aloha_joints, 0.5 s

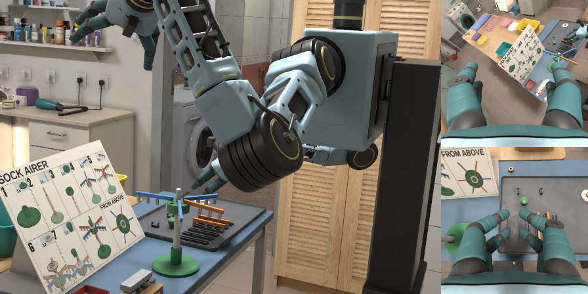R joints -6 27 -37 125 -12 -72 136, 434 -130 152, 67 1 -74, 2 -100 -1, 14, tips 19 -15 131, 19 15 131, -19 15 131, -19 -15 131. L joints -21 64 74 123 112 -92 54, 367 380 563, 68 -47 -56, -71 -62 -33, 112, tips 19 66 131, 19 -66 131, -19 -66 131, -19 66 131. Torso joints 862. Base. Camera -215 1207 614, 40 -89 -22, -91 -42 5
[-0.360, 1.113, 1.297, 2.147, 1.947, -1.597, 0.947, 1.00, 0.019, 0.066, 0.131, 0.019, -0.066, 0.131, -0.019, -0.066, 0.131, -0.019, 0.066, 0.131, -0.106, 0.467, -0.641, 2.175, -0.210, -1.250, 2.379, 0.12, 0.019, -0.015, 0.131, 0.019, 0.015, 0.131, -0.019, 0.015, 0.131, -0.019, -0.015, 0.131, 0.862, 0.000, 0.000, 0.000]

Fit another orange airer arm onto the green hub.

[-0.361, 1.111, 1.296, 2.149, 1.945, -1.597, 0.946, 1.00, 0.019, 0.066, 0.131, 0.019, -0.066, 0.131, -0.019, -0.066, 0.131, -0.019, 0.066, 0.131, -0.129, 0.588, -0.533, 1.928, -0.096, -0.926, 2.401, 0.13, 0.019, -0.015, 0.131, 0.019, 0.015, 0.131, -0.019, 0.015, 0.131, -0.019, -0.015, 0.131, 0.862, 0.000, 0.000, 0.000]
